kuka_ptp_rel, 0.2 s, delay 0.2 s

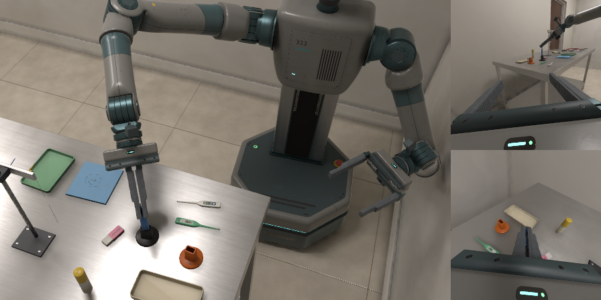R joints -57 129 50 87 -65 25 -6, 818 -339 128, 70 39 -59, 48 -88 0, 4. L joints 11 28 2 136 -113 56 -11, 567 156 57, 67 -74 -7, -74 -67 6, 128. Torso joints 533. Camera 1351 -3 1081, -63 -15 -76, -25 97 1

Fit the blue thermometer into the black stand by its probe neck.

R: PTP_REL {A1 -0.03, A2 0.28, A3 -1.47, A4 0.22, A5 0.93, A6 -1.52, A7 -0.74}
R: GRIP(0.1)
